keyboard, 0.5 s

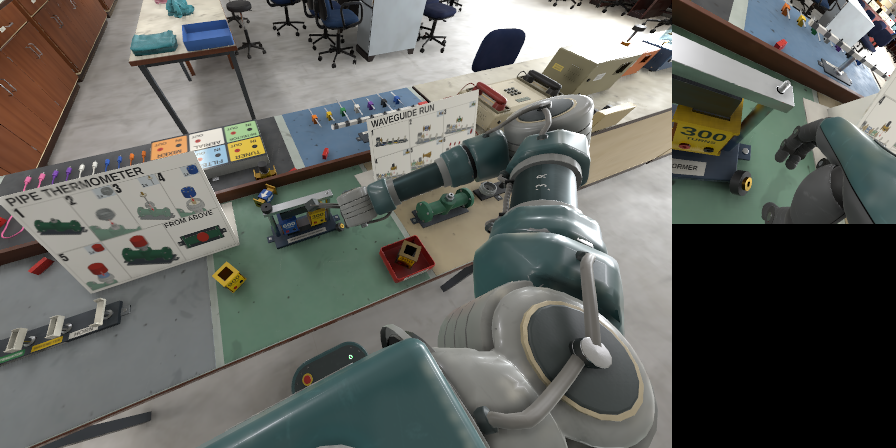R 35 575 393, 0 100 1, 5 -1 100, 43, tips 14 18 124, 24 76 125, 7 76 125, -10 40 66, -22 39 60. Base. Head -24 57. Camera 652, 0 84 54, 100 0 0

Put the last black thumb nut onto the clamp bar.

> a10 f23 e2 j1 x1
